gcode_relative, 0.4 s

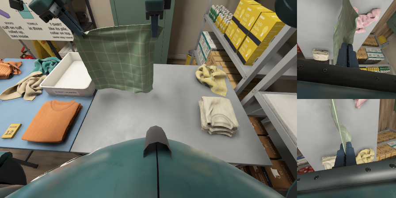R 551 6 1168, 20 -3 -98, 98 1 20, 2. L 552 278 1166, 20 -37 -91, 98 4 20, 2. Base. Head 3 51. Camera 105 4 1350, 63 3 -78, 5 -100 0

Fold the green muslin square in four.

T1 G91 G1 X-9.7 Y-0.5 Z-11.6 A0.0 B0.3 C0.0 S0.5
T2 G91 G1 X-10.0 Y0.1 Z-11.9 A0.2 B0.5 C-0.2 S1.4
